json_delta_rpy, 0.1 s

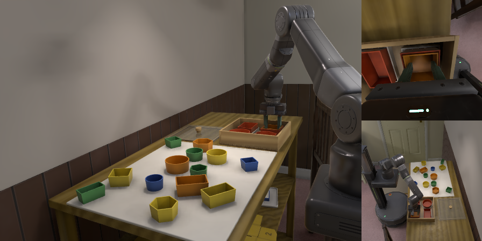R 424 -516 863, 0 0 -100, -100 -2 0, 48. Base. Camera 70 786 1243, 54 -81 -24, -84 -54 -6

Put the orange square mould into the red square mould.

{"arm": {"grip": 0.36}}
